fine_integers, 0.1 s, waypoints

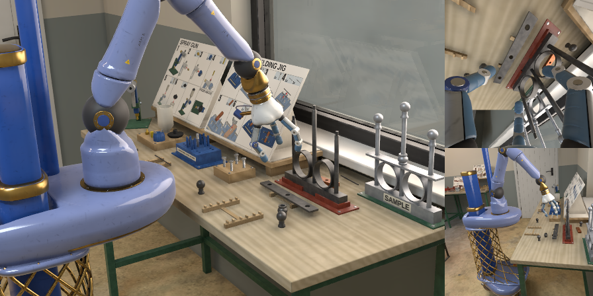R 512 -67 156, 32 -6 -95, 95 0 32, 89, tips 0 -52 147, 45 26 146, -45 26 147. Base. Camera -398 -1481 710, 44 84 -31, 88 -47 -5
51204,-6717,15559,20337,20021,2683,8859,0,-5224,14665,4524,2632,14639,-4527,2621,14677,0,0,0

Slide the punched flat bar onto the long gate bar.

50798,-5363,12559,21608,21409,1224,8835,0,-5156,14662,4472,2592,14643,-4452,2571,14667,6,2,0
